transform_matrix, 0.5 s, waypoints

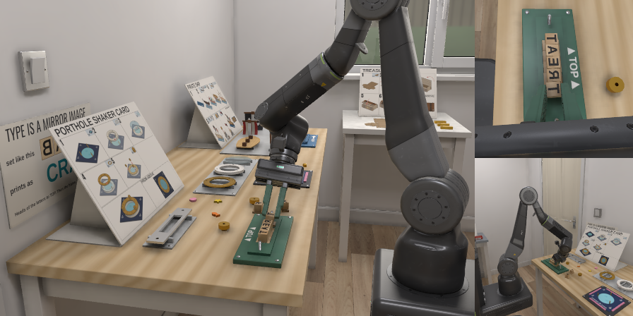R 411 -7 50, 6 59 -80, 99 9 14, 19. Base. Camera 179 961 452, 30 -92 -26, -95 -31 -1
matrix: -0.151 0.987 0.058 0.411 0.800 0.087 0.594 -0.007 0.581 0.136 -0.803 0.050; gripper: 0.019
base: 0.000 0.000 0.000

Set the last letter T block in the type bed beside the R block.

matrix: -0.103 0.995 -0.008 0.411 0.807 0.088 0.584 -0.006 0.581 0.054 -0.812 0.044; gripper: 0.011
